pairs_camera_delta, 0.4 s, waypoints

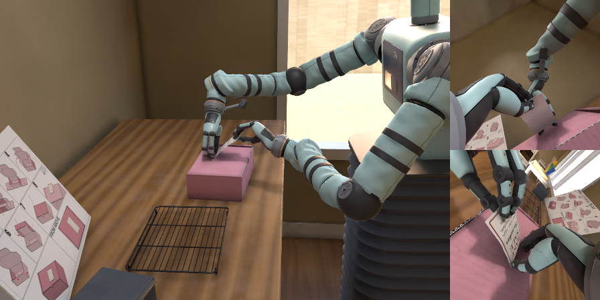R -34 6 1332, 3 93 36, -36 35 -87, 26, tips 12 20 105, 18 58 105, 3 58 105. L 39 -38 1298, -79 21 57, 43 85 29, 0, tips 13 -36 104, 18 -44 104, 3 -44 104. Base. Camera 1378, -3 -93 -37

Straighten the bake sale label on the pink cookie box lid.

R: position x=+0 y=+3 z=+3 rotation rx=+0.0 ry=+0.1 rz=-0.1 grip=+1 thumb thumb_x=+1 thumb_y=+0 thumb_z=+0 index index_x=+0 index_y=+0 index_z=+0 middle middle_x=+0 middle_y=+0 middle_z=+1 | L: position x=-1 y=-4 z=-1 thumb thumb_x=+1 thumb_y=-10 thumb_z=-4 index index_x=-1 index_y=+7 index_z=-3 middle middle_x=+0 middle_y=+3 middle_z=-2 | base forward=+0 left=+0 turn_left=+0.0
